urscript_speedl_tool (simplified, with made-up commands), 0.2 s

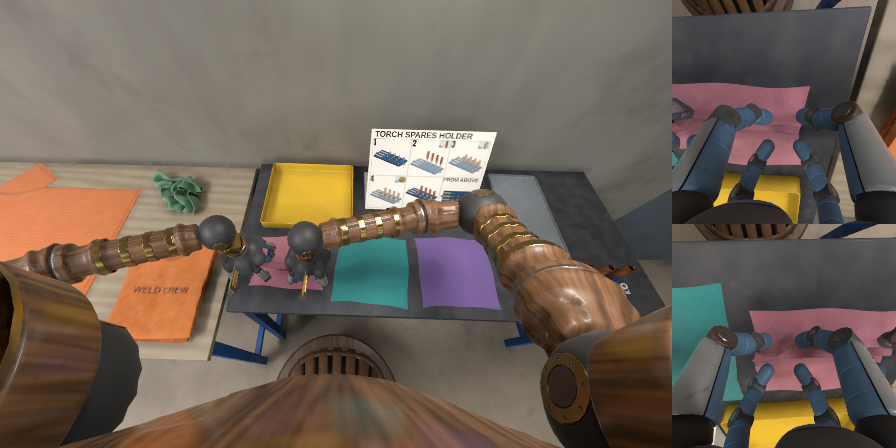R -86 807 309, -5 99 12, -66 -13 74, 50, tips 0 -35 179, 35 0 179, 0 35 179, -35 0 179. L -254 803 320, 7 99 11, -74 13 -66, 50, tips 0 36 179, 34 -1 179, 0 -34 179, -33 0 179. Base. Camera 848, 0 86 51, 100 0 0

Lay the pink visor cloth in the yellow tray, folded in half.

right: speedl(in_tool([0.038, -0.018, -0.003, -0.01, -0.26, -0.10]), a=5)
right: rq_move(189)
right: set_thumb([0.000, 0.000, 0.000])
right: set_index([0.000, 0.000, 0.000])
right: set_middle([0.000, 0.000, 0.000])
right: set_ring([0.000, 0.000, 0.000])
left: speedl(in_tool([0.042, 0.014, 0.009, 0.00, -0.31, -0.08]), a=5)
left: rq_move(186)
left: set_thumb([0.000, 0.000, 0.000])
left: set_index([0.000, 0.000, 0.000])
left: set_middle([0.000, 0.005, -0.001])
left: set_ring([0.000, 0.000, 0.000])
set_base([0.000, 0.000, 0.00])
